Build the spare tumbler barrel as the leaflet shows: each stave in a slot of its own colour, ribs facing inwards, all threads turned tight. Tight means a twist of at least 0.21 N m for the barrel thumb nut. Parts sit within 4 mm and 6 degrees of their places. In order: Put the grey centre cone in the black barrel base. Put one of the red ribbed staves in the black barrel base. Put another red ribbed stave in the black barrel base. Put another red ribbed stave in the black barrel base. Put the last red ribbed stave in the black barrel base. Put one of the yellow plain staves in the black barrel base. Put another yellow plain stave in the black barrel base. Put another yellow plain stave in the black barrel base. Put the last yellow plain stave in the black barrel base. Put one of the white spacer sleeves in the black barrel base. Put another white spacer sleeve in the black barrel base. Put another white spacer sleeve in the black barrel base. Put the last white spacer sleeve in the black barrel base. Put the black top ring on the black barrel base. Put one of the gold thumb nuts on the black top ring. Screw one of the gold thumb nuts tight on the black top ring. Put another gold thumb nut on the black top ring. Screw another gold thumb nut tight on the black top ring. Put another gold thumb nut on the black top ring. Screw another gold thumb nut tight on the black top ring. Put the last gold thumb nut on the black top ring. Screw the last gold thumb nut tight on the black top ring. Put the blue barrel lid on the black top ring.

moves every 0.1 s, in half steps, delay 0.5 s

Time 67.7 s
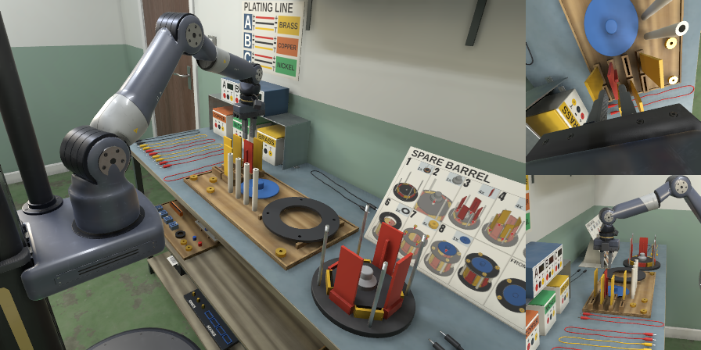C527 R492608536499600500420500440022e448515472

R500520497
hold
hold
R500498497501500498478
hold
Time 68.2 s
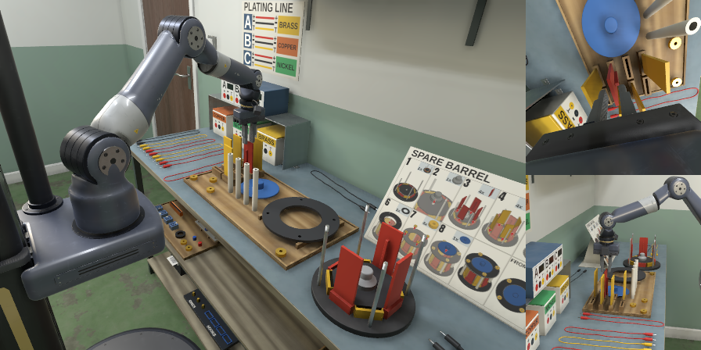C527 R492614536499600500420499440022e449518474

hold
hold
hold
hold
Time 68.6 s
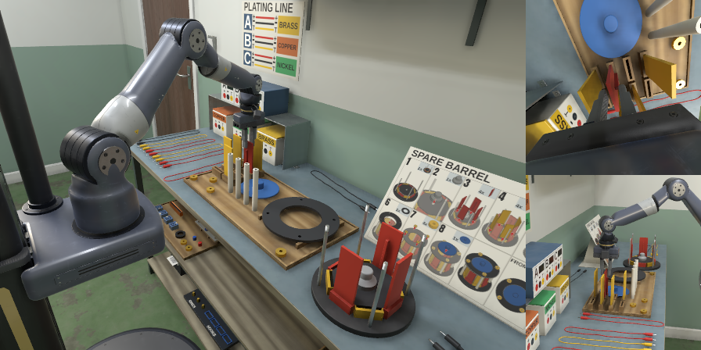C527 R492617536500600500420500440020e449519474

R500480497
R500458497
R500440497
R500428497
R500408497
R498390496
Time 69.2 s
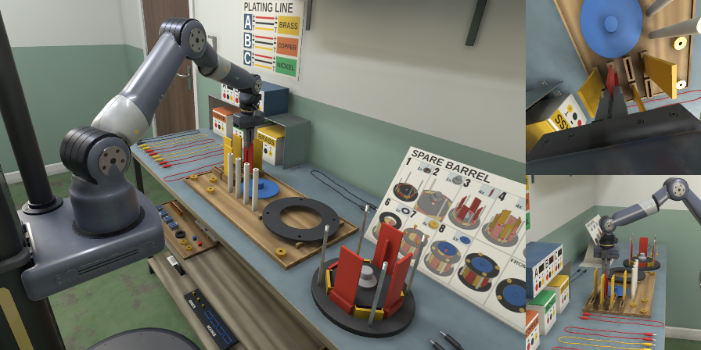C527 R492617536500600500420500440005e449518474

R499388494
R503398490499498502500
R513418468499490502500
R526438443500480500500
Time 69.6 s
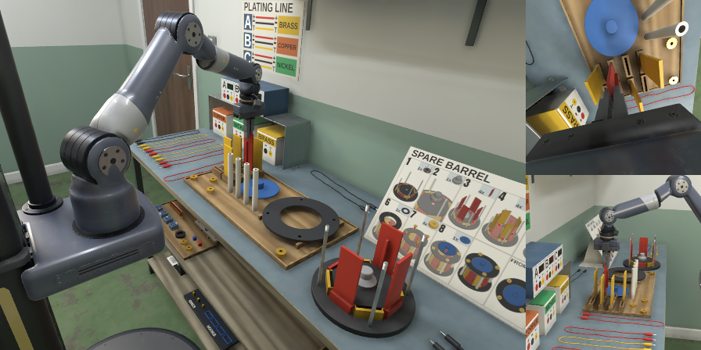C527 R492606536500600501420501440005e447514471

R538460412500472500500
R549478390500464500500
R553488381500460500500
R553492381498460499500
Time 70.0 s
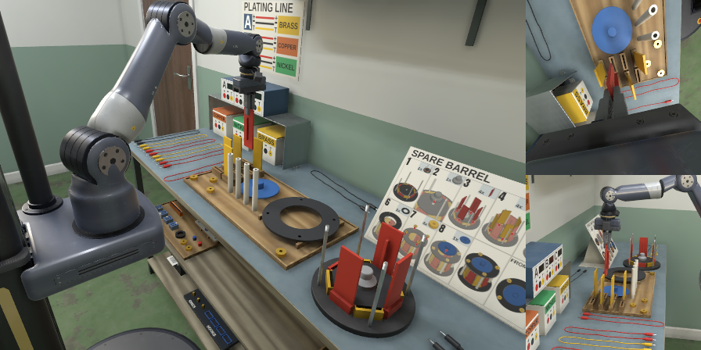C527 R492583535500600500420500440005e445509467

R552494382500462497500
R551494384498460499500
R552492382500460500500
R552494382500460500500
